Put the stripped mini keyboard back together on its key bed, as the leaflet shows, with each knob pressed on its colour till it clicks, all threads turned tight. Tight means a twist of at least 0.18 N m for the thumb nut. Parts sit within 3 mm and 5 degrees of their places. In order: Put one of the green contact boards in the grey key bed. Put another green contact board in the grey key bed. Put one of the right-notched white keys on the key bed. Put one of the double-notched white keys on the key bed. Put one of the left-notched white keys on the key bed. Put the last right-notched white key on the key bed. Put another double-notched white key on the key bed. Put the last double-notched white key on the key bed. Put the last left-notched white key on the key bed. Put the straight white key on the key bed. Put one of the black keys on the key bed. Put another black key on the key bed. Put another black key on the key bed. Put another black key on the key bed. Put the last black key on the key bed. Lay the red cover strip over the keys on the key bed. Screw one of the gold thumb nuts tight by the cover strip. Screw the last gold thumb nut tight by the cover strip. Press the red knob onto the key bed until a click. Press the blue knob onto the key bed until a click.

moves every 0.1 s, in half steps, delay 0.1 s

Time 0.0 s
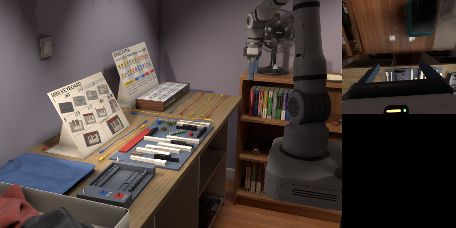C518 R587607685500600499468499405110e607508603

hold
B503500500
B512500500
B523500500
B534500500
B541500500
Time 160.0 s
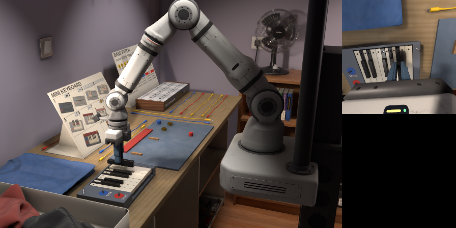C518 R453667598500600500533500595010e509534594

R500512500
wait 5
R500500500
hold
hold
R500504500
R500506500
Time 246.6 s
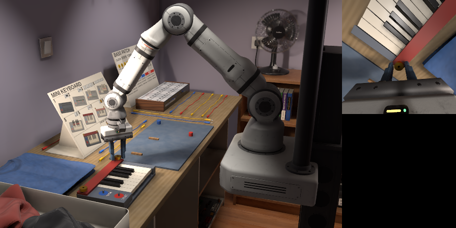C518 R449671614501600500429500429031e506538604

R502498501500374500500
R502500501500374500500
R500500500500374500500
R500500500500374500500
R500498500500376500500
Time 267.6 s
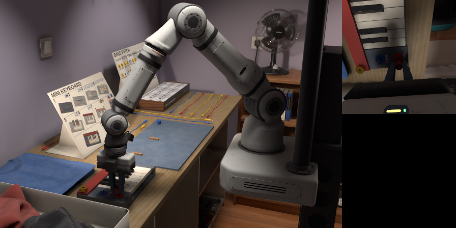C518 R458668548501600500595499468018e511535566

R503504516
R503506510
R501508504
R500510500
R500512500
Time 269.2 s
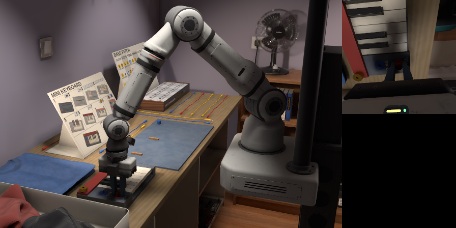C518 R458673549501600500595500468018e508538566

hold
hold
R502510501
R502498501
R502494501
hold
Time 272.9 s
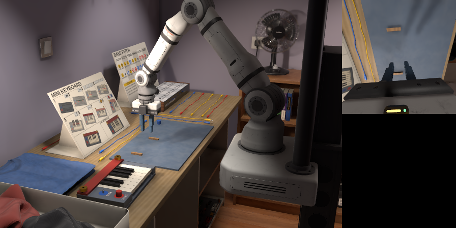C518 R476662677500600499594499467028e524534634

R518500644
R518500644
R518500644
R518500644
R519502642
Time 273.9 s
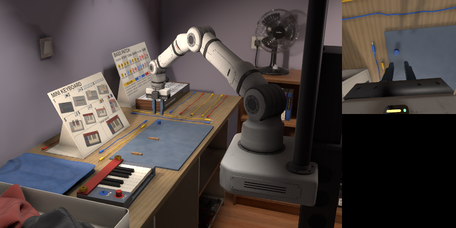C518 R485669739500600499594500465028e529568669

R502534520
R499516504
R498504499
hold
R500500500
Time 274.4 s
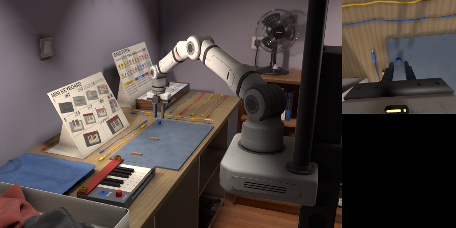C518 R485674741500600500594500465028e529572670

R500500500
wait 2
R499506502
R499514502
R499524502
R500528500
R500526500
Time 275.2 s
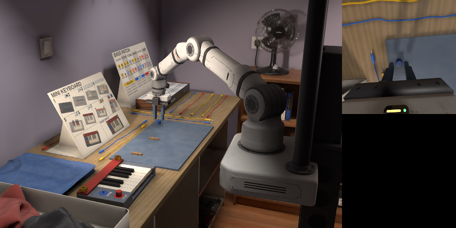C518 R485678741500600500594500465028e528575671

R500520500
R500512500
hold
hold
R500498500500500500472
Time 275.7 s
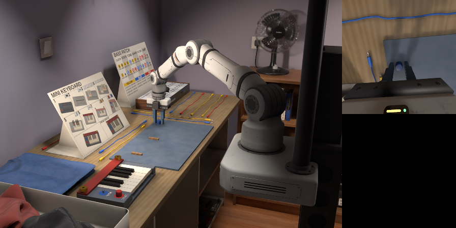C518 R485681741500600500594500465028e528577672

hold
hold
hold
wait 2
R500486500
R500470500
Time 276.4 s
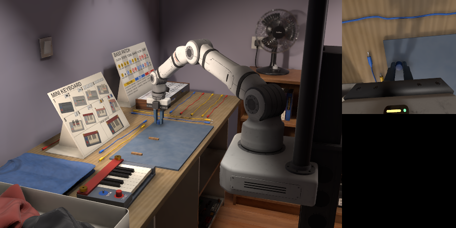C518 R485681741500600500594500465019e528577672

R499448496
R498438487
R493432466
R489438439
R481456407
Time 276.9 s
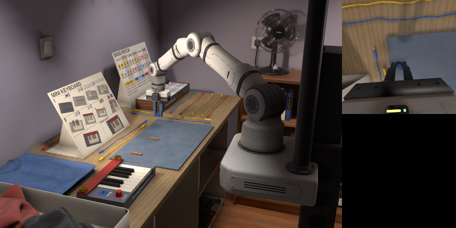C518 R484667737500600500594500465019e529563666

R477476384
R472490368
R471496363498498499500
R472500361
R471500363
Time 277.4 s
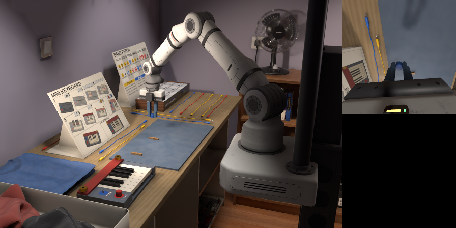C518 R477662706500600500594500466019e525544649

R471500363
R472500361
R472500361
R471500363498498499500
R471500363
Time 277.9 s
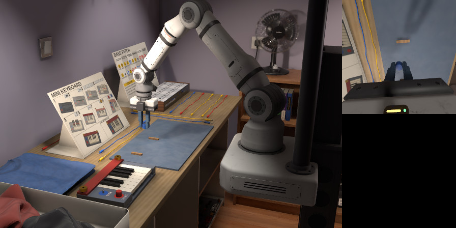C518 R469662667500600500594500466019e521535631

R472500361
R470498361
R470500361
R471500363
R471500363
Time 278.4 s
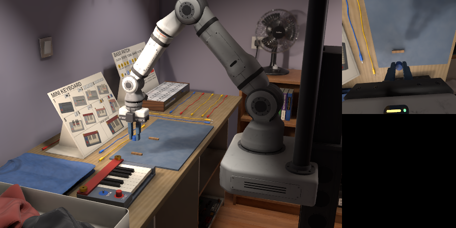C518 R462662636501600500594500467019e516531612

R471498363498498499500
R469498362
R470500361
R470500361
R472500361
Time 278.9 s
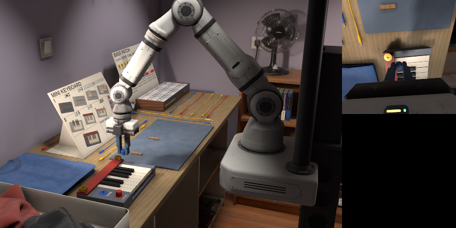C518 R455662601501600500595499467019e512531594

R471500363497498501500
R469500362
R471500363
R474500374
R478504391
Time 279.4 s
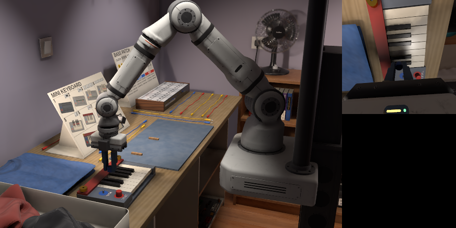C518 R447662566501600500595499468019e508535575

R482512422
R488522449
R495526477
R498522493
R500512500
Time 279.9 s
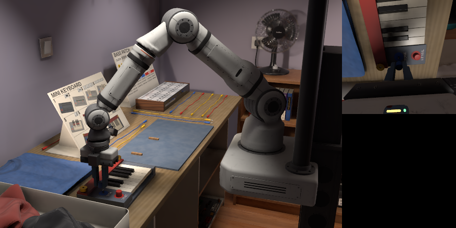C518 R444667551501600500595499468019e505541569

hold
hold
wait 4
R502502507
R504504512
R505504516
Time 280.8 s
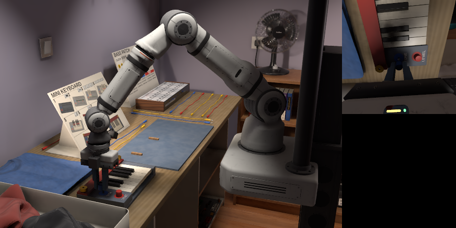C518 R444668553501600500595499468019e505541569

R506502515
R503506510
R501508503
R500512500
R500510500
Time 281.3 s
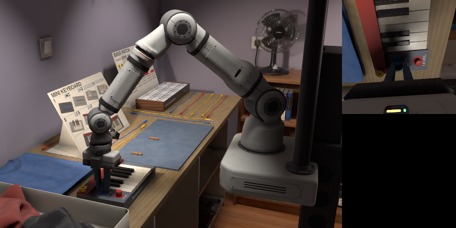C518 R445670554501600500595499468019e504541570

R502512501
R500516500
R500512500
hold
hold
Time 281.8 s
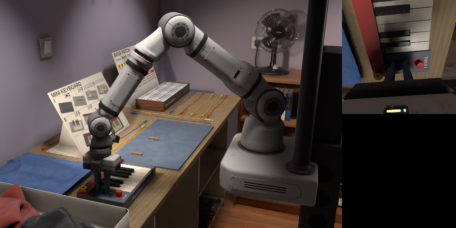C518 R445673554500600500595499468019e503543570

R500508500
R500514500
R500520500
R500524500
R500524500
hold
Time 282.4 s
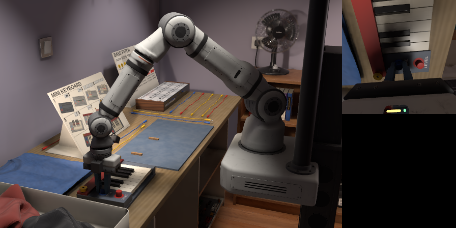C518 R445673554500600500595500468019e503543570

hold
R499510502
R499498502
R499494502
hold
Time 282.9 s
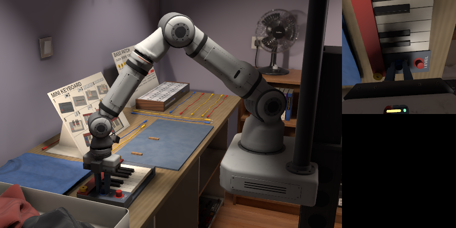C518 R445673554501600500595499468019e503543570

hold
R499494502500500500510
R499494502500500500506
hold
hold
hold
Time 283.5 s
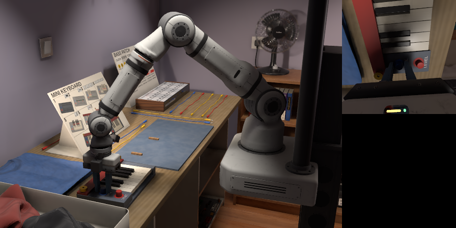C518 R445672554500600499595499468029e503542570

hold
hold
hold
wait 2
R501488498500500500525
R501472498
